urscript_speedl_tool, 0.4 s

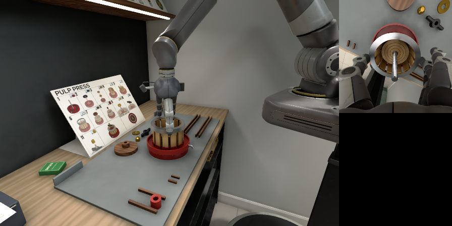R -12 291 689, 0 100 0, -9 0 100, 130, tips 0 -80 176, 30 98 175, 0 74 178, -30 98 176. Base. Camera 429, -1 35 94, 100 2 0

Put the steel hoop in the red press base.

speedl(in_tool([0.000, 0.000, 0.006, 0.00, 0.00, 0.00]), a=5)
rq_move(62)
set_thumb([0.000, -0.026, -0.003])
set_index([0.000, 0.000, 0.000])
set_middle([0.000, 0.045, 0.003])
set_ring([0.000, 0.000, 0.000])
set_base([0.000, 0.000, 0.000])
